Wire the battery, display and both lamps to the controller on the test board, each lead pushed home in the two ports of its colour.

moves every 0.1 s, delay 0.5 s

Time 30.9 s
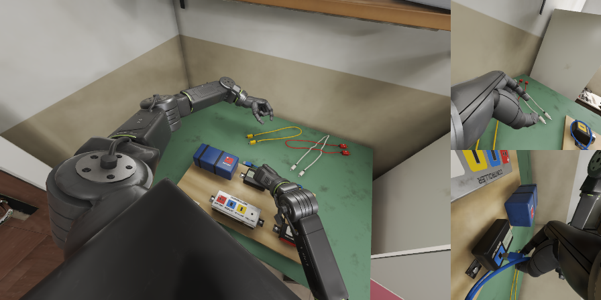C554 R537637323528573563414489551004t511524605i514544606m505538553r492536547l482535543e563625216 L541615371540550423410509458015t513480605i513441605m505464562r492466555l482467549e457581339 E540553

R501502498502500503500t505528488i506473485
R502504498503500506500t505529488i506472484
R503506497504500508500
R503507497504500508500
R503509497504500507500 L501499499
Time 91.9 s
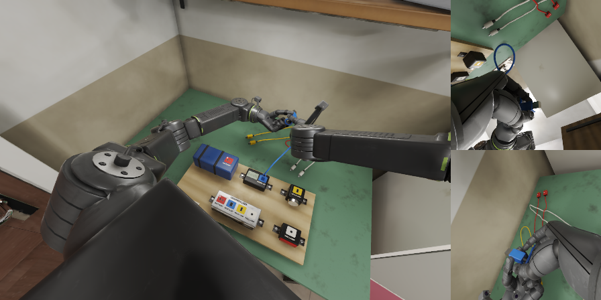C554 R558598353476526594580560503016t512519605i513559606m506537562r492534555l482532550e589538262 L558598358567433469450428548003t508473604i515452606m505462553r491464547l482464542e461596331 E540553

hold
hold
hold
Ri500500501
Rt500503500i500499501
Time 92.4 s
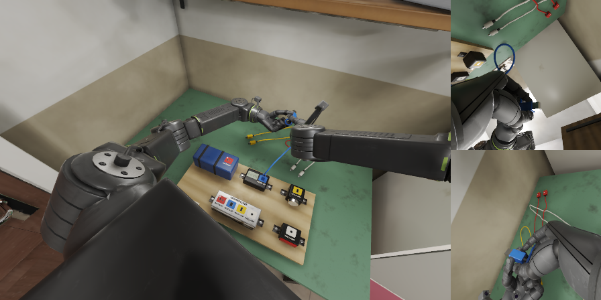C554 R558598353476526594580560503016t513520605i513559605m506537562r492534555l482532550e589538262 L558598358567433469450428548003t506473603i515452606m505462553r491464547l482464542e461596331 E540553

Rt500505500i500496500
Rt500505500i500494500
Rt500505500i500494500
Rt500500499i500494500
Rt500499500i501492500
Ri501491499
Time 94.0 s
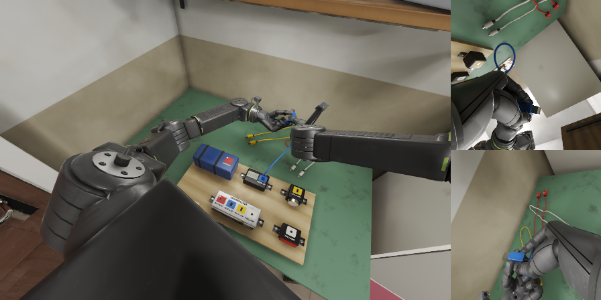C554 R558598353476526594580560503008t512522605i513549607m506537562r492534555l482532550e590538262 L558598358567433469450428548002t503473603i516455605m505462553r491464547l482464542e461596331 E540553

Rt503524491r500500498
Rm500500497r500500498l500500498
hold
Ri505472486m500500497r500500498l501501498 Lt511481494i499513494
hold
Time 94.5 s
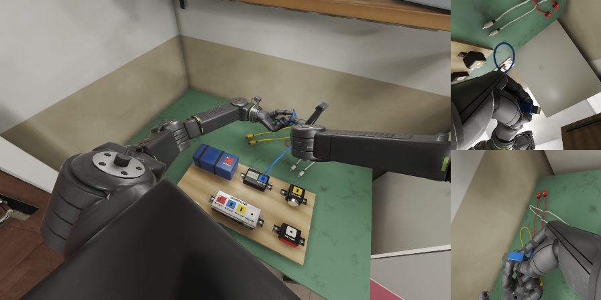C554 R558598353477526594580560503005t512524605i514546606m506537559r492534553l482533548e590538262 L558598358567433469450428548002t503474603i517455605m505462553r491464547l482464542e461596331 E540553

Rm500500498r500500498l500500498
hold
hold
Rt502525491m500501499r500501499l500501499 Lt507489498i501507497
Lt499500500i499500500
Lt500501500i500499500
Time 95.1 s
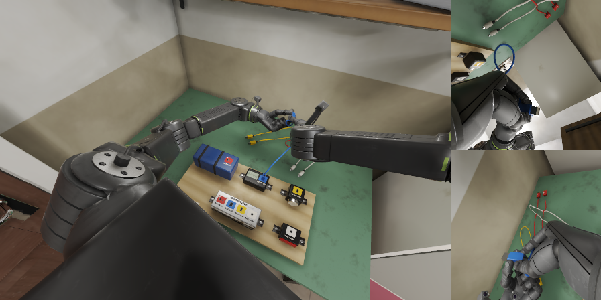C554 R558598353476527594580560503005t513523605i514546606m506537555r492534550l483534545e590538262 L558598358567433469450428548003t502474603i514455604m505462553r491464547l482464542e462596331 E540553

Lt501501500i500498500
Rr499501499 Lt502502500i499496500
Lt502502500i499495501
Lt507506501i498485502m500501503r500501503l500501503
Lt512506501i498482502m500502504l500501502
L500499497500500500500t514505501i498479501m500501506r500502506l500501503
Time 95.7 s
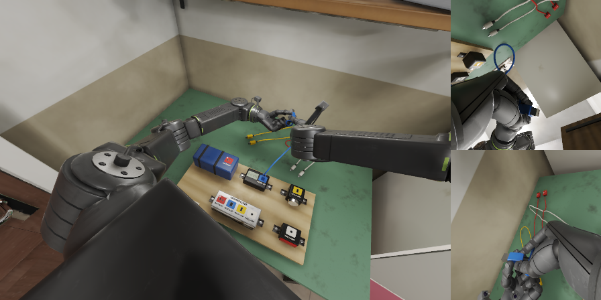C554 R558598353476526594580560503006t512523605i514546606m506538553r492535548l482535543e590538262 L558598358567433469450428548004t500476603i514456604m505462553r491464547l482464542e462596331 E540553

Lt507500501i497478502l501502505
Lt503497500i497478502m500500504r500500503
Lt500496500i497477502m500500502r500500502
Li496477502m500500502r500500502
Lt499497500i497484503m500500502l500500501
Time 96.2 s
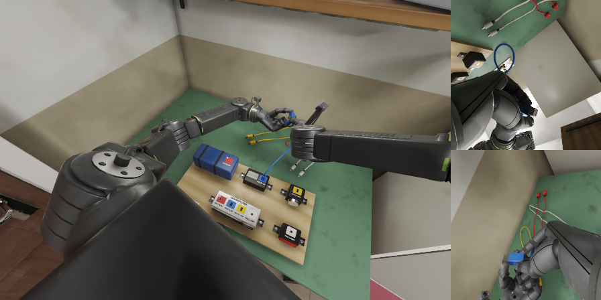C554 R558598353477527593580560503005t510524604i514546606m506538553r491535547l482535543e590538262 L558598358567433469450428548011t506482604i514453603m505463555r491465549l481465544e461596331 E540553

L501501495t500493499i499496502m500500501
L500502495t501488498i500504500m500500498r500500498l500500498
L498504497t501487497i500505499l501500498
L494507499t502493499i499499501m500500497
L486513503m500500497r500500498l501499498
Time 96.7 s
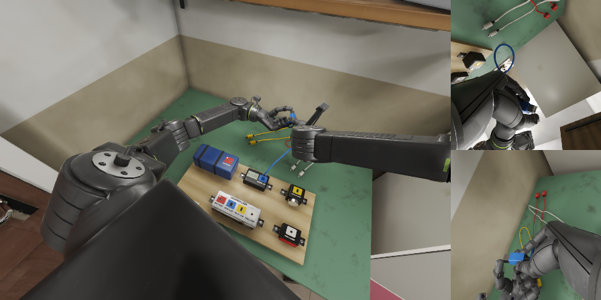C554 R559598353477527593580560502005t510525604i513547606m506538553r491535547l482535543e590538262 L558598359567433469450428548014t513481604i514447603m505464561r491466554l482467549e461596331 E540553

L475521508t503496499i499496501r500500498l500500498
R499497492 L467522511503499500500t503497500i499496501m500500498r500500498l500500498
R495496477500500501500 L465515511510497500500t500505501i499493501m500500504r500500504l500500503
R491496466496502503500 L468508508516496499500i499494501l500500504
R488497463491504508500 L472502505522494499500r500499503
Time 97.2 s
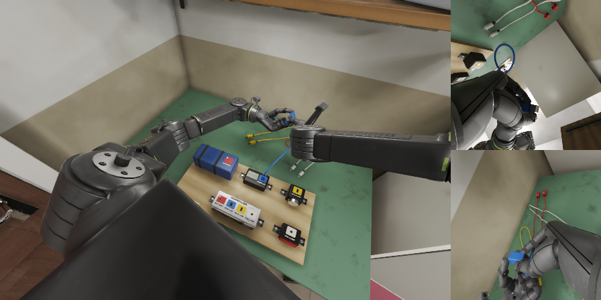C554 R558598353476527593580560503005t512524605i513546606m506538553r491535547l482535543e590538262 L557599359567433469450428548007t511477604i514451603m505464560r491466553l482467548e461596331 E540553

R487499465486507512500 L476500504524494499500m500500502r500500501
R486501469483508515500e502489495 L478498504526493499500
R485502470481509516500e501490496 L479498504526493500500
R485502471481509516500e501491496 L479497504526493499500
R484503471481510516500 L478497503526493499500m500499500
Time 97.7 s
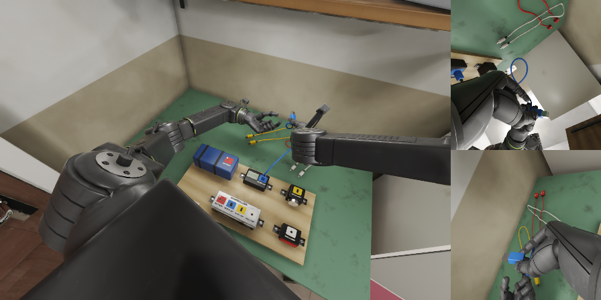C554 R557598349476527593579561502005t512524605i514546606m506538553r491535547l482535543e591537260 L546606362568435466449425541011t513478604i513443605m506464560r492466554l482467549e456596330 E540553

R484504471481509516500 L478497503526493499500
R484505472480510517500 L479497502526493499500
R483506473480509517500 L479497502526493499500
R482507474480509517500 L479496501526493499500e471486494
R482508474481509517500 L478496501526493499500
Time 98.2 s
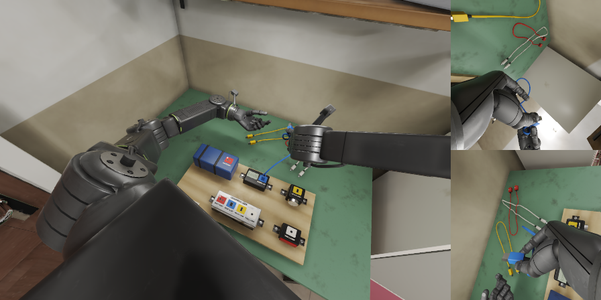C554 R552598337480542588566572481005t511524605i514546606m506538553r491535547l482535543e593533258 L538606364571448452446416510014t513480605i513442605m506464562r492466555l482467550e445593330 E540553

R481508475481510517500 L478496500526492500500
R481509476481510517500 L478496498526492500500
R481510477480509517500 L479496496526493499500
R481510478481509517500 L479495495526493499500
R481511478481509516500 L480495493526493499500e474491484
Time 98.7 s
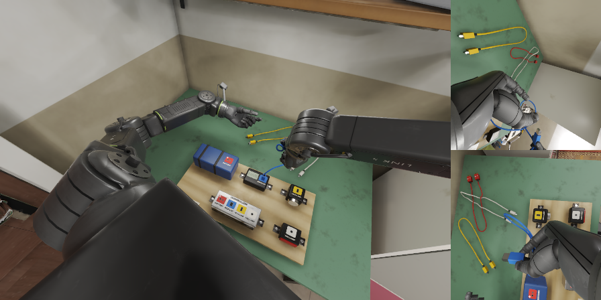C554 R546601326480559578546576455005t511524605i514546606m506538553r491535547l482535543e594533257 L530606365576466444446420476015t513480605i513441605m506463562r492466555l482467550e433590327 E540553

R481511478481509516500 L480495491526493499500e474493481
R481512478481509516500 L481495489526493499500e475497478
R481512478481509517500 L481495488526493499500e477502475
R481512478481509517500 L482495486526493499500e478504473
R481512478481509517500 L483495485526493499500e480508470
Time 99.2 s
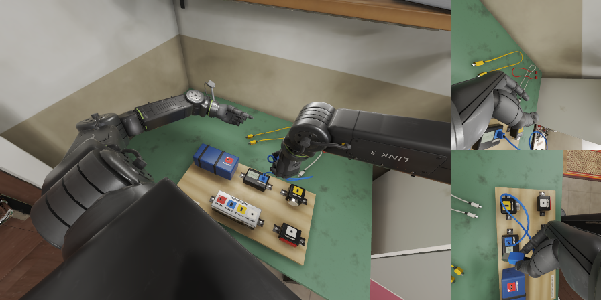C554 R539605317474572564522569431005t511524605i514546606m506538553r491535547l482535543e596539257 L521605365581485444449434444015t513480605i513441605m506463562r492466555l482467550e421583323 E540553

R481512478481509516500 L484494484526493499500
R480512479482510516500 L484494483526493499500
R480513480482510516500 L484494482526493499500
R479514482481510516500 L485495481526493499500
R478515485481509516500 L486495481526493499500
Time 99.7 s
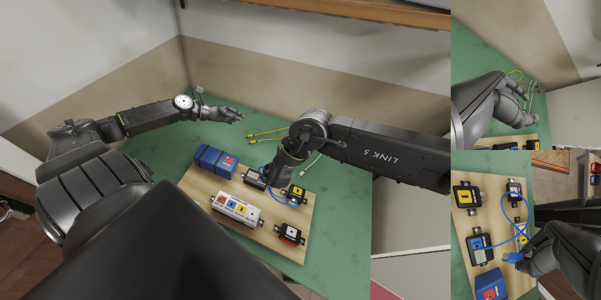C554 R531610309465580548499552414005t511524605i514546606m506538553r491535547l482535543e597548258 L514604362587503450456459421015t513480605i513441605m506463562r492466555l482467550e411582315 E540553

R477516488481509517500 L486495481526493499500
R476517492482509517500 L486495482526493499500
R476518496482509517500 L486496481526493499500
R475522499484508514500 L486496481526493499500
R474528502489506510500 L487496481526493499500
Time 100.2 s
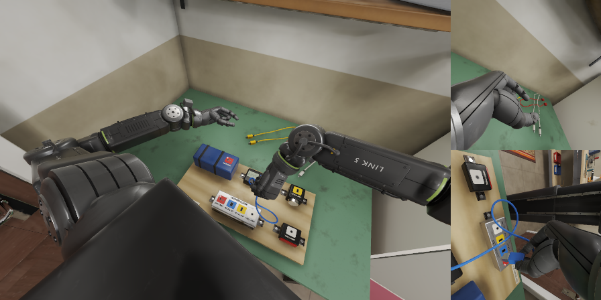C554 R523616301452581533479526406005t511524605i514546606m506538553r491535547l482535543e597559257 L508603357591518463464489407015t513480605i513441605m506463562r492466555l482467550e405586302 E540553

R477532502 L486496481526493499500
R485532501497502502500 L487496481526493499500e528537446
R493526500499501501500 L487496481526493499500e534535446
R498517499 L487496481526493499500e539533448
L489497484522494499500e537526458
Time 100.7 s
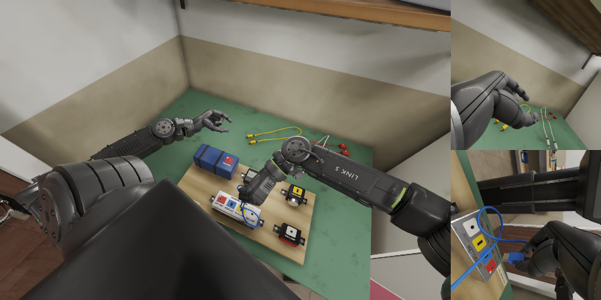C554 R513622298438576520465496406005t511524605i514546606m506538553r491535547l482535543e593573257 L503602351594528480473523406015t513480605i513441605m506463562r492466555l482467550e404596284 E540553

L493498489515496499500
R500500499
L499499497
hold
hold
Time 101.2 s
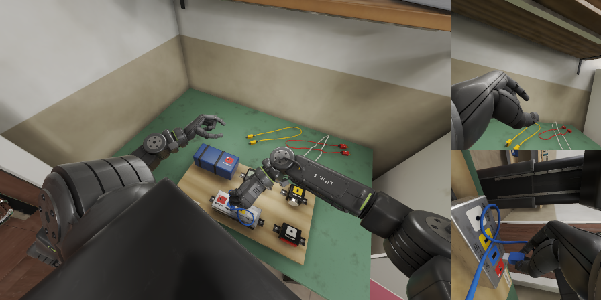C554 R508633299435574517463489408005t511524605i514546606m506538553r491535547l482535543e587582259 L498601345595531498481551416015t513480605i513441605m506463562r492466555l482467550e415610263 E540553

hold
hold
R501501498498505503500
R501504498495510505500
R501507498495510505500
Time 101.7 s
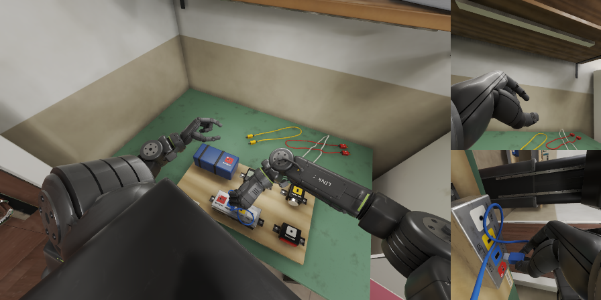C554 R507634299435574517463489408005t511524605i514546606m506538553r491535547l482535543e586582259 L496600342595530507485564425015t513480605i513441605m506463562r492466555l482467550e421614256 E540553

R501509498
R500509498
R500509498
hold
hold
hold
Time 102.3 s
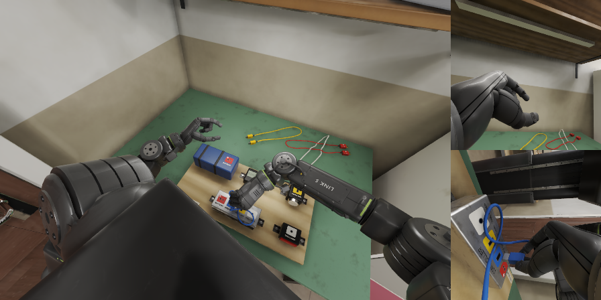C554 R507635299434572520456484412005t511524605i514546606m506538553r491535547l482535543e588585256 L496600342595530507485564425015t513480605i513441605m506463562r492466555l482467550e421614256 E540553

hold
hold
R500502500498500501500t505528489i506470484
R501503501496500503500i506469483
R501505501494500504500
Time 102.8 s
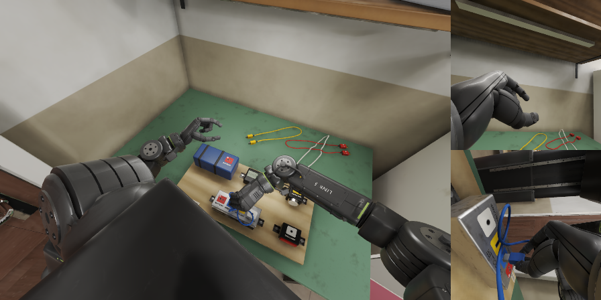C554 R508638299433572520455483413005t510524604i514546606m506538553r491535547l482535543e587587255 L496600342595530507485564425015t513480605i513441605m506463562r492466555l482467550e421614256 E540553

R501506501494500504500
R500507501494500503500
R500507501495500502500
R500508500496500501500
R500509500497500501500
R499510500
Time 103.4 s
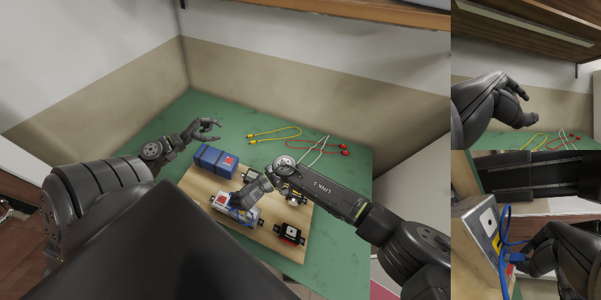C554 R508638299432571518455479413005t509524604i514546606m506538553r491535547l482535543e586588256 L496600343595530507485564425015t513480605i513441605m506463562r492466555l482467550e421614256 E540553

R499510500
R499509500
hold
R499506500
hold
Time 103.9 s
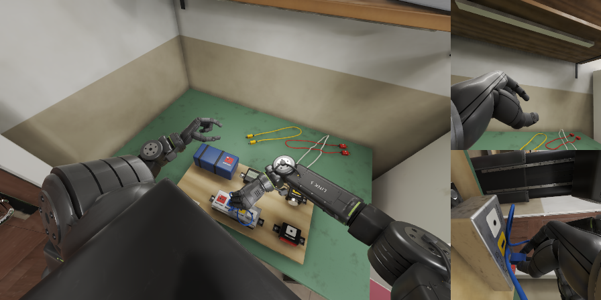C554 R508640300429570513456472415004t508525604i513546606m506538553r491535547l482535543e583590257 L496600343595530507485564425015t513480605i513441605m506463562r492466555l482467550e421614257 E540553

hold
hold
R498503500502500498500r500501500
R498501499504500498500t508519494i504477490m500499502r500500501l500500501
R497500499506500497500t507505499i501496497m500500505r500499503l500499503
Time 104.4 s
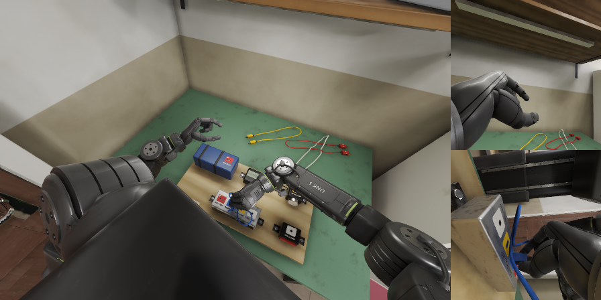C554 R508642300429569513456471415003t506526603i513547606m506538553r491535547l482535543e582591257 L496600343595530507485564425015t513480605i513441605m506463562r492466555l482467550e421614257 E540553

R498499498507500496500t507495501i499511500m500498507r500499505l500499504
R499499497507500496500t506494501i499512499m500499507r500499504
R502498496506500496500t505494501i499511498m500500502
R508494495m499500503r500500502l500500501
R516491494t500499500i499501500l500500501
R528487493i500499501m500500502r500500502l500500501
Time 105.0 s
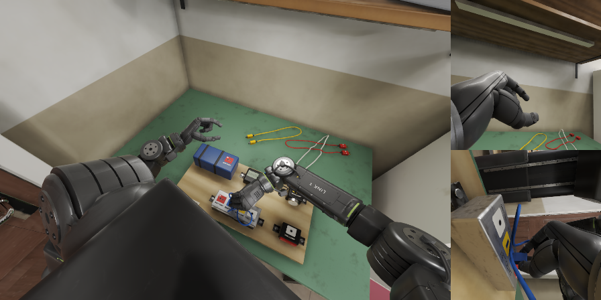C554 R508641299430570515456474414004t507526604i514548607m506537555r491535548l482534544e583590256 L496600343595530507485564425015t513480605i513441605m506463562r492466555l482467550e421614257 E540553

R539485492501501500500t499501500i500498501l501500501
R549482491502505503500i500498500
R555478489502510506500r500500501l501500501
R556475489503515509500e544490452
R556472490504519511500r500499501
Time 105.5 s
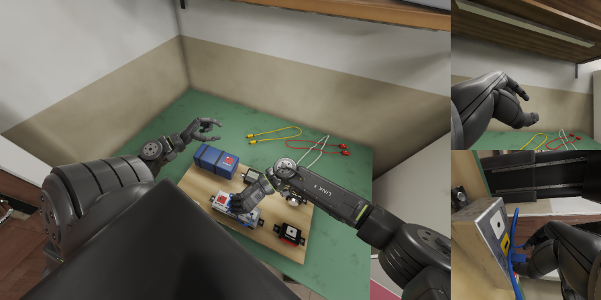C554 R510640298433572520454482413016t513520605i513560605m505536562r491534553l481534548e588588255 L496600342595530507485564425015t513480605i513441605m506463562r492466555l482467550e421614256 E540553

R554470491504522512500l500499501
R552469492504523512500
R549469492504522512500
R544472493504520511500
R532480495503514508500
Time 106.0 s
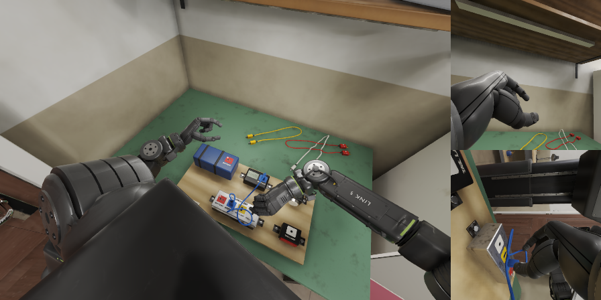C554 R527633296432568527448482417014t513521605i512559605m506536563r491534555l482534549e601584243 L496600342595530507485564425015t513480605i513441605m506463562r492466555l482467550e421614256 E540553

hold
hold
hold
hold
hold
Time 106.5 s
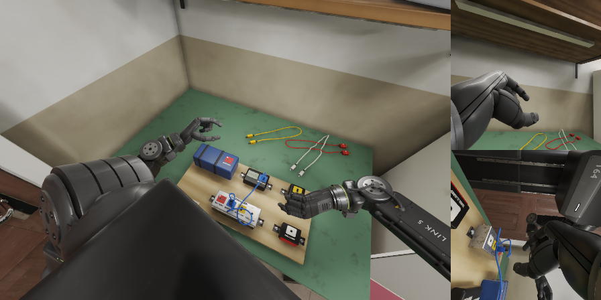C554 R547621294434556550429477433014t512521605i512559605m506536563r491533556l482533550e613581222 L496600343595530507485564425015t513480605i513441605m506463562r492466555l482467550e421614256 E540553

hold
hold
hold
R499500500
hold
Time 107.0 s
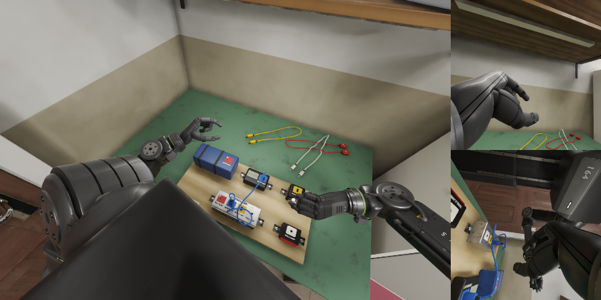C554 R552618293436553556426475438014t512521605i512559605m506536563r491533556l482533550e615581217 L496600343595530507485564425015t513480605i513441605m506463562r492466555l482467550e421614256 E540553

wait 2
R487504494500497494500
R474509489499494488500
R463513484499491482500
R458515482499490479500
R456516481499489478500
R455516481500489478500
R455516481500488478500
R455517481499489479500
